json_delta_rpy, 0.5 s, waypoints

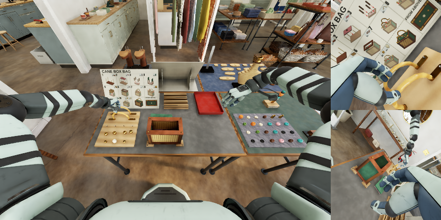R 518 -329 251, -3 17 -98, -13 98 17, 29, tips 13 18 104, 20 60 106, 5 60 105, -9 34 56. L 603 320 115, 0 1 -100, -100 6 0, 29, tips 12 -19 105, 20 -60 105, 5 -60 106, -8 -34 56. Base. Head 0 50. Camera 133 -1 679, 63 0 -77, 0 -100 0

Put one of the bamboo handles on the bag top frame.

{"right": {"position": {"x": 0.0, "y": 0.7, "z": -0.5}, "rotation": {"roll": -0.2, "pitch": 0.0, "yaw": 0.0}, "thumb": {"thumb_x": -0.1, "thumb_y": -0.6, "thumb_z": -0.4}, "index": {"index_x": 0.0, "index_y": -0.6, "index_z": -0.6}, "middle": {"middle_x": 0.0, "middle_y": -0.7, "middle_z": -0.6}, "ring": {"ring_x": 0.0, "ring_y": 0.0, "ring_z": 0.1}}, "left": {"position": {"x": 2.1, "y": -0.3, "z": -3.7}, "rotation": {"roll": 0.0, "pitch": 0.1, "yaw": 3.0}, "grip": 0.35, "thumb": {"thumb_x": -0.1, "thumb_y": -0.2, "thumb_z": 0.0}, "index": {"index_x": 0.0, "index_y": -0.3, "index_z": 0.0}, "middle": {"middle_x": 0.0, "middle_y": 0.2, "middle_z": 0.0}, "ring": {"ring_x": 0.0, "ring_y": 0.0, "ring_z": 0.1}}, "base": {"forward": -0.4, "left": -0.1, "turn_left": 0.0}, "head": {"pan": 0.1, "tilt": 0.0}}
